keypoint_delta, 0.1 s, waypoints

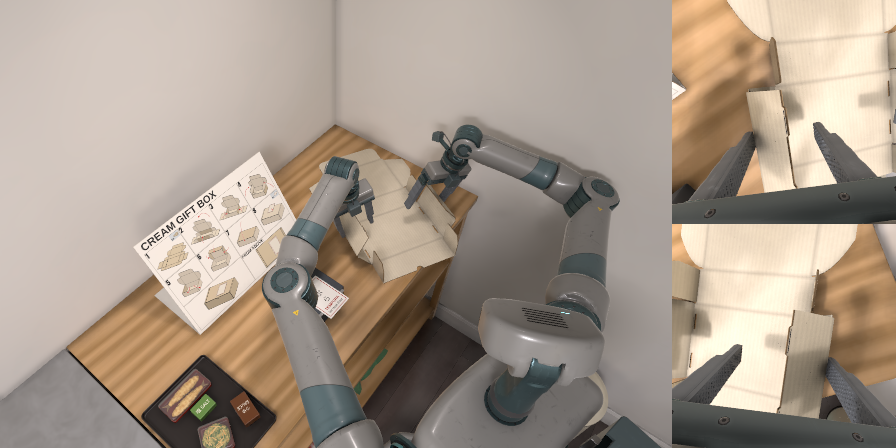R 270 1092 982, -27 96 7, 89 22 39, 114. L 58 1095 888, 17 97 15, 89 -21 40, 81. Base. Camera 1182, 0 77 63, 100 0 0

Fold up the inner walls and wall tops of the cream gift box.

R480489493503499500494501496 L522492509500499501509500505 B500500500
